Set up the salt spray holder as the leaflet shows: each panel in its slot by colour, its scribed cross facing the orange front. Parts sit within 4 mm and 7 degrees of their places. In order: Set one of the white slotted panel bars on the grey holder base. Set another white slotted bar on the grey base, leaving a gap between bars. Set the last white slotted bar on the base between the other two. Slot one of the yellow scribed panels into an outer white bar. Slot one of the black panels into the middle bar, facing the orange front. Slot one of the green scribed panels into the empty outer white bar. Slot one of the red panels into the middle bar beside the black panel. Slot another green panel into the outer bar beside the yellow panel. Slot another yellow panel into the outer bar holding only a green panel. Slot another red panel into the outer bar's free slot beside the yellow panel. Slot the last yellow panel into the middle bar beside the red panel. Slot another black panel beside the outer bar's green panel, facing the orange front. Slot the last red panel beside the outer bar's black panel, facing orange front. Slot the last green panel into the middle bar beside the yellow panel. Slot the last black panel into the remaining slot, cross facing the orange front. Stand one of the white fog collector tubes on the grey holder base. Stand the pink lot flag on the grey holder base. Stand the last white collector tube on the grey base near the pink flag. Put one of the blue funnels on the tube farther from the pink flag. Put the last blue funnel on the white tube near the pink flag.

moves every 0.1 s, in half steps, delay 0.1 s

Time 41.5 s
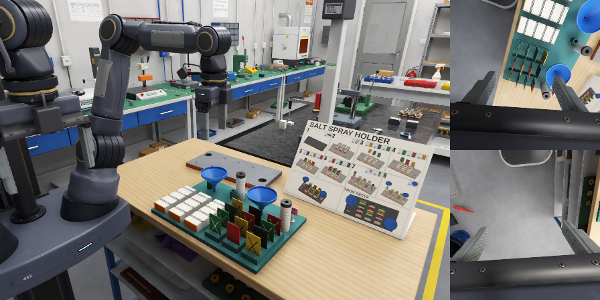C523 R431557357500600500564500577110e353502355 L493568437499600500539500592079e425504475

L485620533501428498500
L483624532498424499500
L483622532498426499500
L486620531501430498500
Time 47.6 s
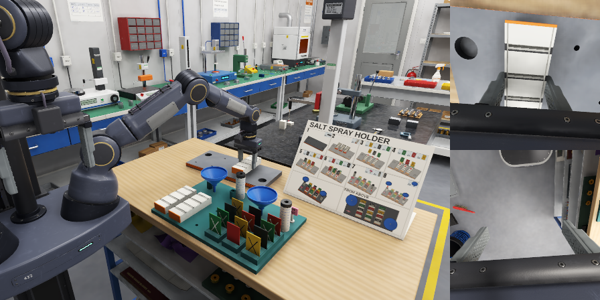C523 R431557357500600500564500577110e353502355 L525637535500600500418500558054e473543488

L500500500
L502506501502498501500
L500510500
L498510499
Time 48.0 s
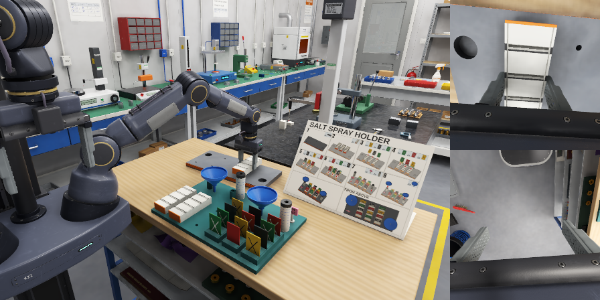C523 R431557357500600500564500577110e353502355 L525639536500600500418499557054e473544488

L496512500
L496512500
L496506500
L497500501
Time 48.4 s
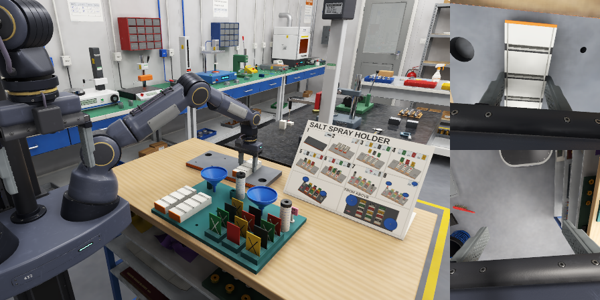C523 R431557357499600500564500577110e353502355 L525642535500600500418500557055e474546488

L497498501501500498500
hold
hold
L497500501500500500511
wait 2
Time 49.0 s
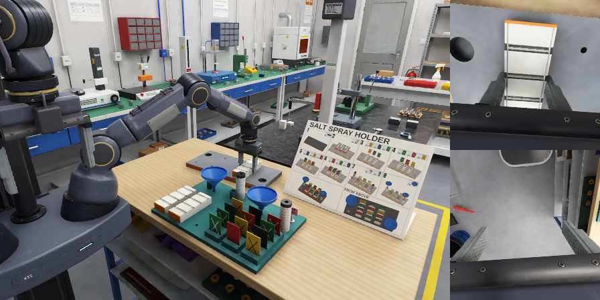C523 R431557357500600500564500577110e353502355 L525642535500600500418500557054e474546488

hold
hold
hold
L496492498
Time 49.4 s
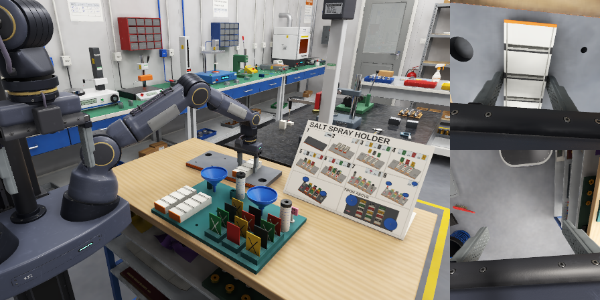C523 R431557357499600500564500577110e353502355 L525642536500600500418500557065e474546488

L498470499
L495444497
L485414485
L472396467499500502500
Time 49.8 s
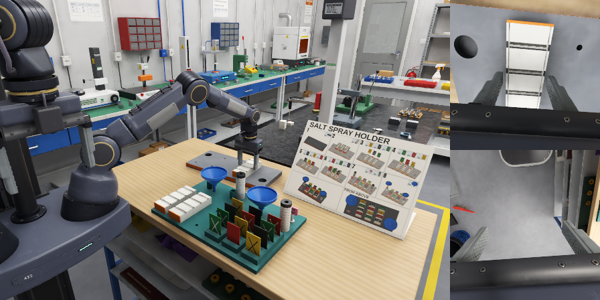C523 R431557357499600500564500577110e353502355 L524635535500600500418500557065e471540486

L454402441496502503500
L438424421494504506500
L426448406492504507500
L420466400492502507500
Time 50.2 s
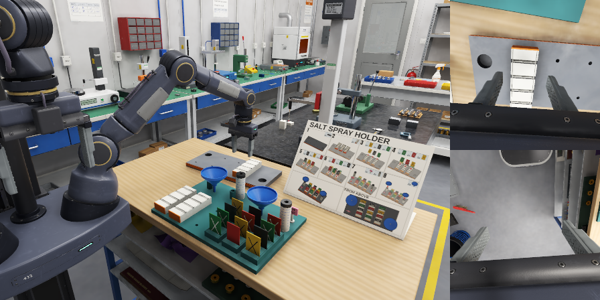C523 R431557357499600500564500577110e353502355 L515616522498600498419500559065e459522478

L415478393492502507500
L416488394492504507500
L416496391492504507500
L416504394492502507500
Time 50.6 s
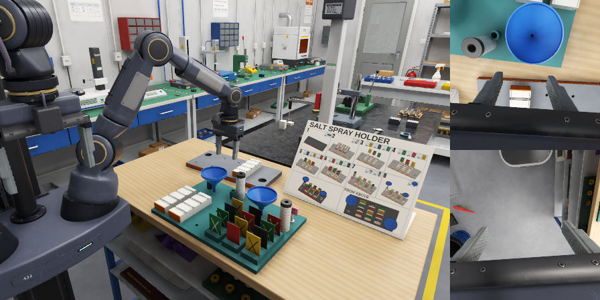C523 R431557357499600500564500577110e353502355 L500613503494600493420500560065e446512474

L417512396493502505500
L422518401493504505500
L427530408493504505500
L437542418493502505500
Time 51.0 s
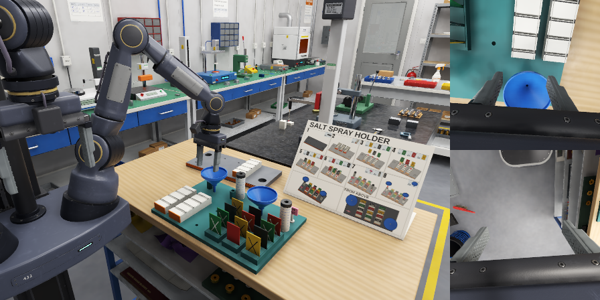C523 R431557357499600500564500577110e353502355 L482616479490599488422500562065e430505474

L447558433494502503500
L459566449496502503500
L475562471
L489548487499500502500
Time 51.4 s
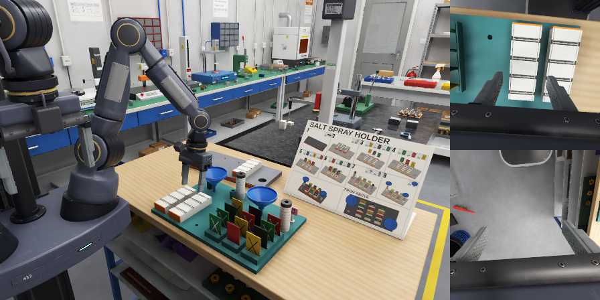C523 R431557357500600500564500577110e353502355 L472629466487598485423500563065e436507472

L495526497
L497508501
hold
hold
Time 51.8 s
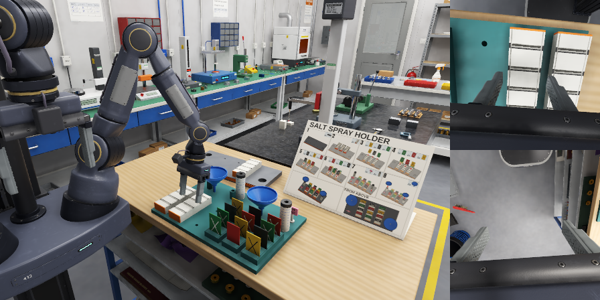C523 R431557357500600500564500577110e353502355 L471634465487598484423500563065e440508472

L498516499
L498532499
L498538499
L498532499
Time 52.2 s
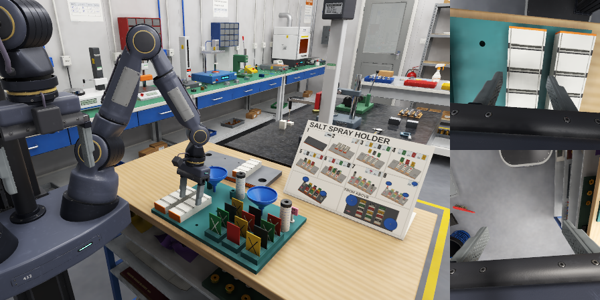C523 R431557357500600500564500577110e353502355 L471637465487598484423500563065e444510471

L498522499
L497514501498500499460
L497506501498500499460
L497502501500500500460
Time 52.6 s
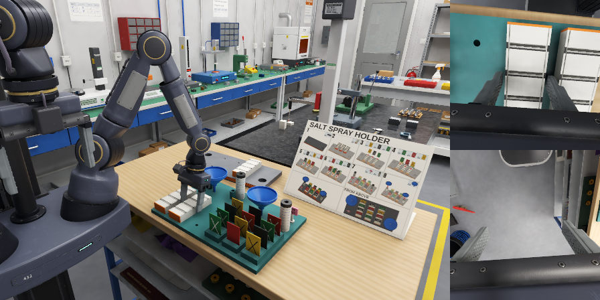C523 R431557357500600500564500577110e353502355 L471643465487598484423500563065e450513471

hold
L497498501500500500460
L498498499501500498490
L498496499500500500490
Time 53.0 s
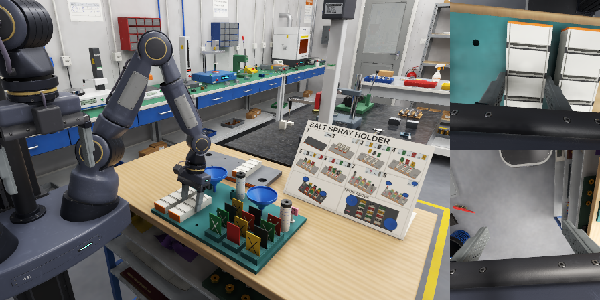C523 R431557357500600500564500577110e353502355 L471643465487598484423500563055e450513471

L497478501500500500490
L497454501
L496422503
L499398506
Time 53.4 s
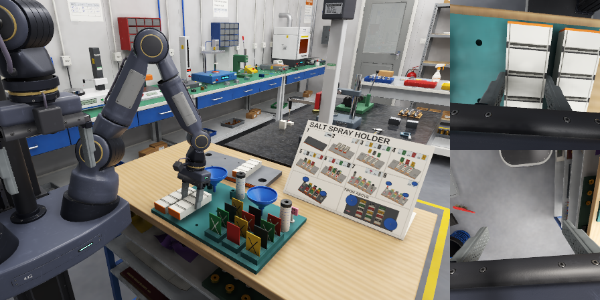C523 R431557357499600500564500577110e353502355 L471637465487598484423500563054e441508471

L503382520
L507384538500498500500
L513416573
L521454604500498500500
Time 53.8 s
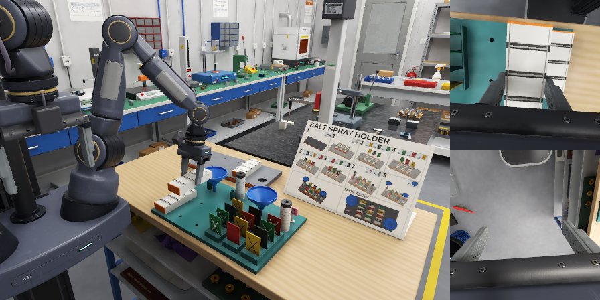C523 R431557357499600500564500577110e353502355 L472616469487598484422500563054e424504475

L526484621
L528494626502496501500
L527498631
L527498631500498500500
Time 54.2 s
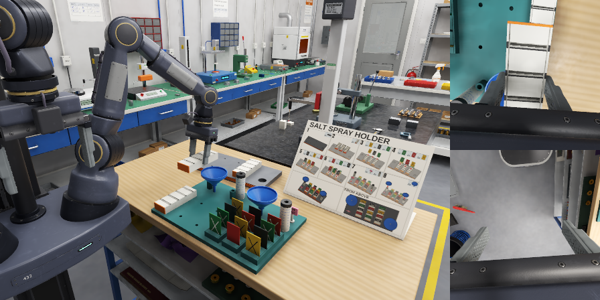C523 R431557357500600500564500577110e353502355 L478610496487598483421500561054e434507474

L527498631501498498500e583544522
L527498631501496498500
L525498627
L525498627502498501500
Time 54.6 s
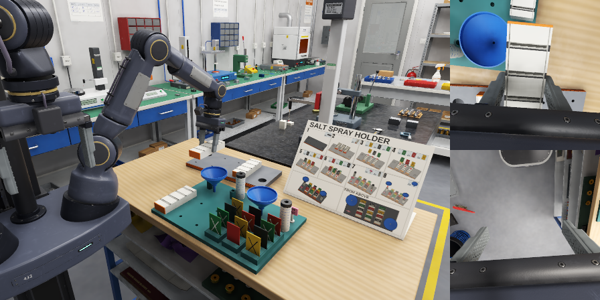C523 R431557357500600500564500577110e353502355 L485611524488598483420501559054e452518480

L526498625503496499500
L527506623
L521538600501498498500
L513572568
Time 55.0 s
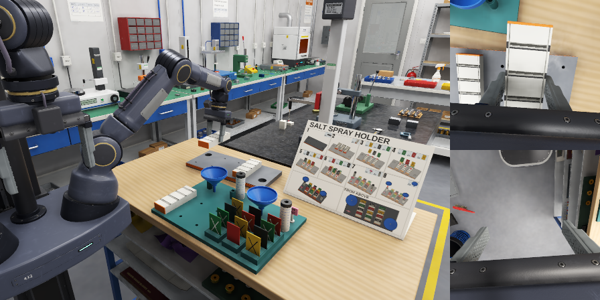C523 R431557357500600500564500577110e353502355 L491612550488598483419500558054e462536495

L507592538
L504590518
L502576505
L499554502
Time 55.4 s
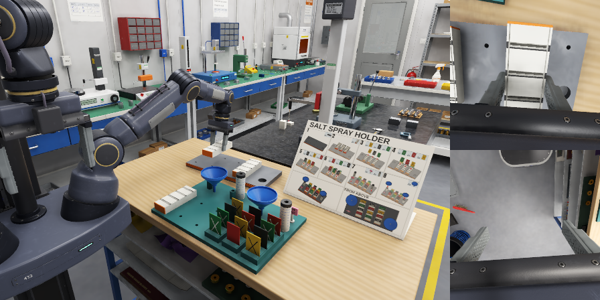C523 R431557357500600500564500577110e353502355 L492631557488598483418500558054e466548502

L498530499
hold
hold
hold
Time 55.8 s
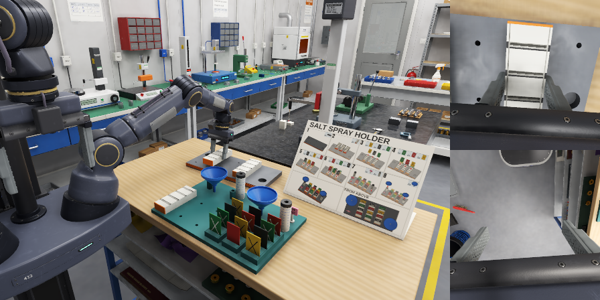C523 R431557357500600500564500577110e353502355 L492637557488598483418500558054e467550502

hold
L498504499500498500500
L500512500
L498518499
L498518499
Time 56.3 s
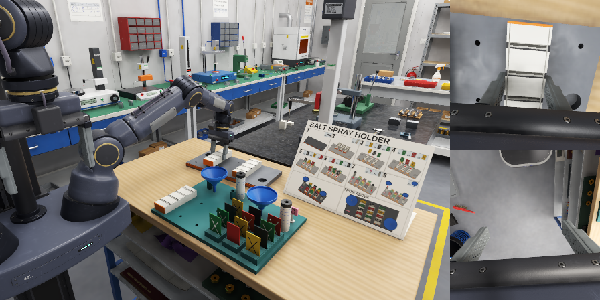C523 R431557357500600500564500577110e353502355 L493639557488598483418500557054e467551502

L496512500
L497504501
hold
hold
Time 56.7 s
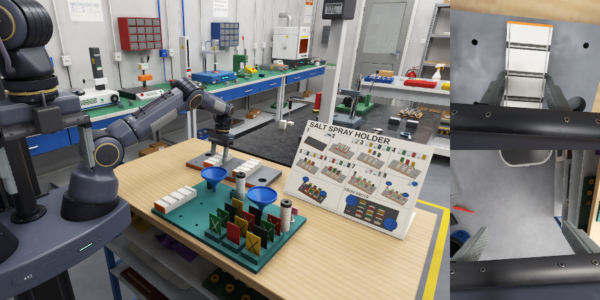C523 R431557357500600500564500577110e353502355 L493641557488598483418500557054e467552503

L496500500500500500511
hold
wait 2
L498500499
hold
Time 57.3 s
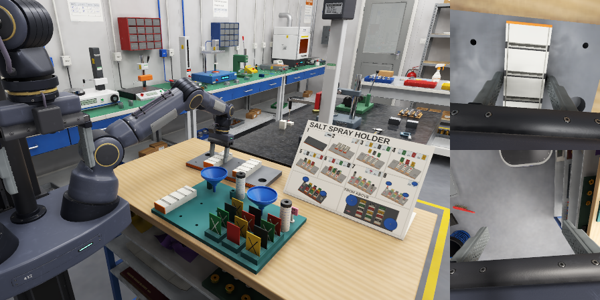C523 R431557357499600500564500577110e353502355 L493641557488598483418500557066e467552503

L498494499
L498470499
L497442496
L491412484
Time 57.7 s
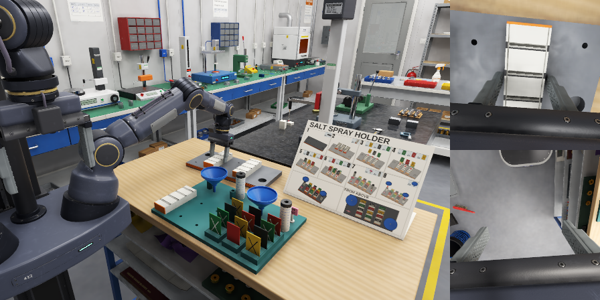C523 R431557357499600500564500577110e353502355 L493638557488598483418500557066e467549502

L481398463
L468406433500502500500
L456422408
L448448390499504502500
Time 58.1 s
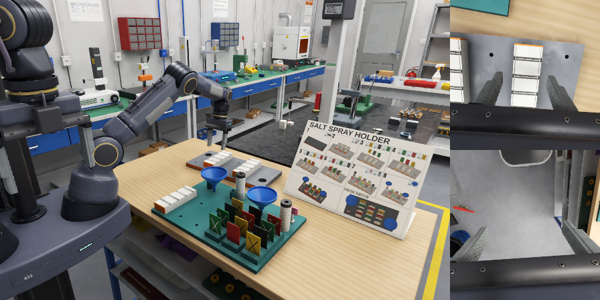C523 R431557357499600500564500577110e353502355 L488619547488598484418500558066e460530490

L444464381
L444480381500504500500
L444490381
L445498379499504502500
